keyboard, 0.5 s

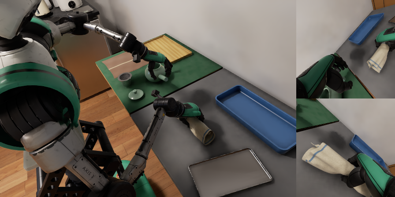R 63 678 572, 5 100 2, 85 -5 52, 4, tips 16 36 122, 21 57 125, 4 51 124, -13 63 121, -27 67 109. L -35 549 757, 4 100 1, -98 4 -17, 45, tips 15 -17 124, 21 -76 126, 4 -77 125, -13 -77 122, -28 -80 109. Base. Camera 692, -12 66 74, 98 17 0

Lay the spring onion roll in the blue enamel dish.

R> r17 s1 x3 thumb 0 -2 1 index 0 1 0
